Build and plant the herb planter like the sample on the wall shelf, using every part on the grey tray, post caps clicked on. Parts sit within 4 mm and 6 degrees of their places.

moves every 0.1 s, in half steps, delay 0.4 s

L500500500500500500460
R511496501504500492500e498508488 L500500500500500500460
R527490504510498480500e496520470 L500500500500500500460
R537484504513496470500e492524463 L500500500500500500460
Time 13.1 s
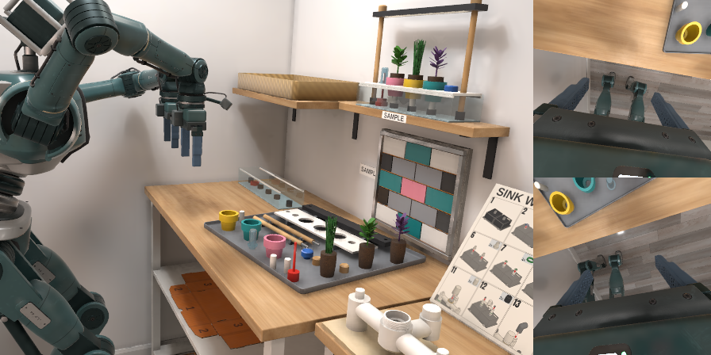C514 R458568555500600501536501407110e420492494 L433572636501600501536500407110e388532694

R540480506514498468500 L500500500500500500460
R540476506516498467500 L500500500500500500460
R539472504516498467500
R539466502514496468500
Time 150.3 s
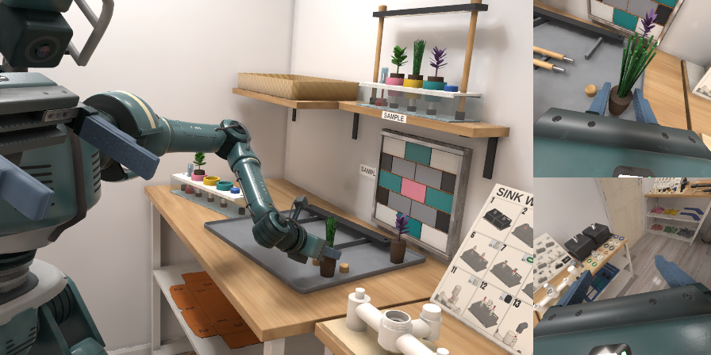C514 R474525337586540469465500406110e355514335 L548614534570542558564500423040e483554561

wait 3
L497482503
L492462513
L479450539500496500500
L467452564500492500500
L458458584500488500500
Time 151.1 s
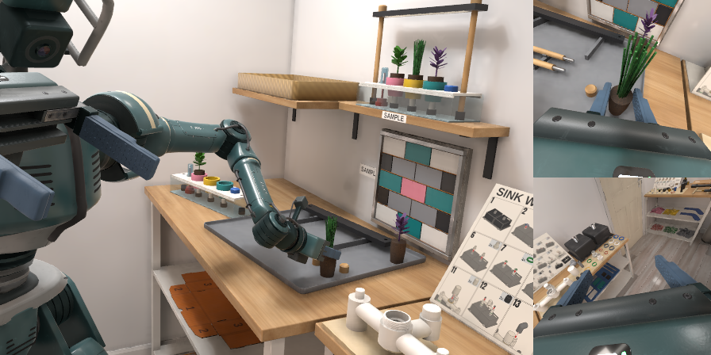C514 R474525337586540469465500406110e355514335 L548614534570542558563500423038e482554562

L453462594502486499500
L451468599502486499500
L452474601500486500500e405476538
L452478603500486500500e401480533
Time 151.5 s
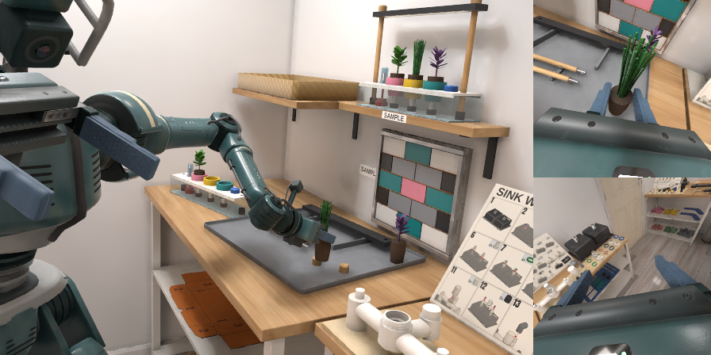C514 R474525337586540469465500406110e355514335 L542604544568543560566500425038e470548571

L452480603500486500500
L452482603502486499500
L450484603502486499500
L450484603500486500500
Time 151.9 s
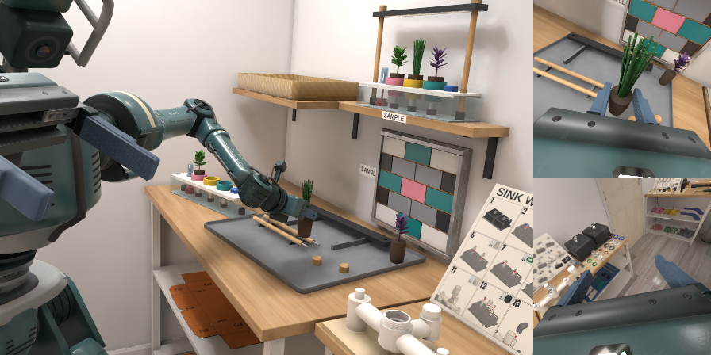C514 R474526337586540469466500406110e355514335 L533599562562542566573500432038e456543577

L450486601500484500500
L450488601500484500500
L450488601500486500500
L448488602500486500500
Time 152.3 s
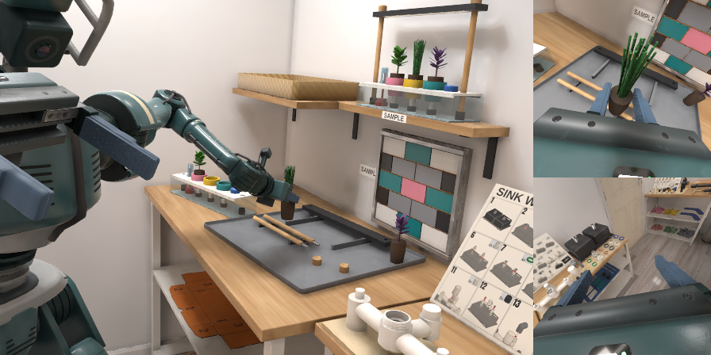C514 R474526337586540469465500406110e355514335 L523595584555542572580500439038e436538581

L448490602500486500500
L447492600500486500500
L445492601502484499500
L445492599502484499500
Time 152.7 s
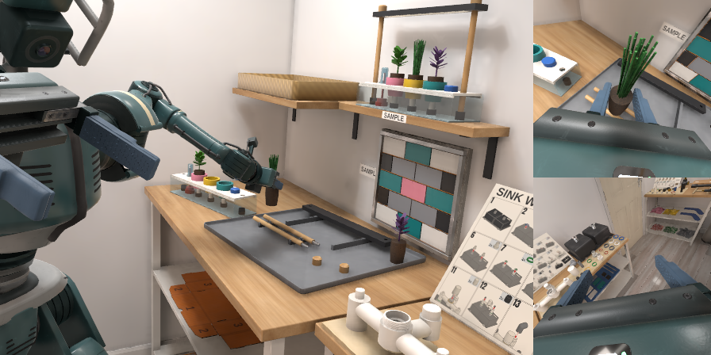C514 R474525337586540469465500406110e355514335 L511592606547542578586500449038e422533580

L442492598500484500500
L440492598500484500500
L439492594500484500500
L436492593500484500500
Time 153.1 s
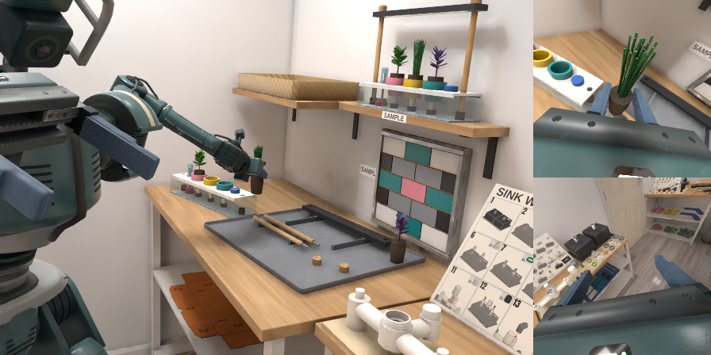C514 R474525337586540469465500406110e355514335 L500590628538542582591500458038e414531578

L432494593500482500500
L429496591500482500500
L430498587500482500500
L433500575500482500500
